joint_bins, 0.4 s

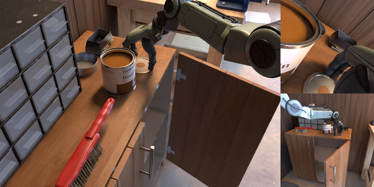R joints -49 38 49 20 -54 -34, 495 590 820, 0 0 -100, 24 97 0, 78, tips 20 9 149, 27 103 150, 5 108 150, -16 100 145. Torso joints 692. Camera -252 304 1398, 69 26 -68, 36 -93 1

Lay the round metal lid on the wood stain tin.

130 128 168 128 86 129 139 128 132 127 128 127 128 128 127 128 128 128 128 128
